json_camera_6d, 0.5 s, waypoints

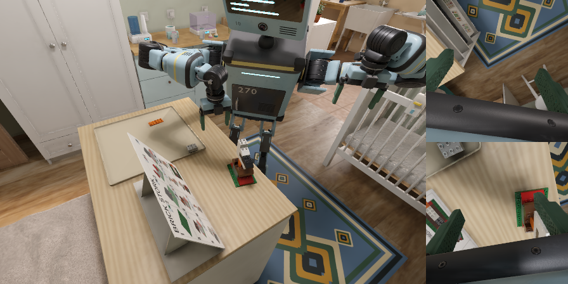R 8 -73 890, -1 75 67, 95 -21 25, 94. L 498 -140 759, -2 74 67, 97 18 -17, 110. Base. Camera 1583, 2 -74 -67
{"right": {"position": [0.008, -0.073, 0.890], "rotation": [-0.325, -0.631, 0.705, 0.946, -0.212, 0.246], "gripper": 0.094}, "left": {"position": [0.498, -0.140, 0.759], "rotation": [0.251, -0.645, 0.722, 0.968, 0.182, -0.174], "gripper": 0.110}, "base": [0.000, 0.000, 0.000]}

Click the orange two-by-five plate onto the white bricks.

{"right": {"position": [-0.150, -0.121, 0.998], "rotation": [-0.429, -0.613, 0.663, 0.903, -0.281, 0.325], "gripper": 0.094}, "left": {"position": [0.498, -0.140, 0.759], "rotation": [0.251, -0.646, 0.721, 0.968, 0.181, -0.175], "gripper": 0.110}, "base": [0.000, 0.000, 0.000]}
